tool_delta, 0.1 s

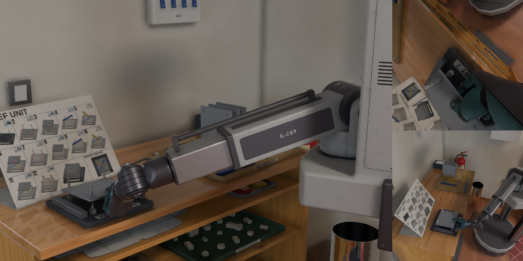R -255 564 1451, -65 0 76, 24 95 21, 0, tips 19 42 120, 22 59 122, 6 54 122, -8 28 68, -18 29 63. Base. Camera 627, 0 25 97, 100 1 0

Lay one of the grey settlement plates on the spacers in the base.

R501497498498499512500t500499500i500501500m500500500l501500501 B500500500
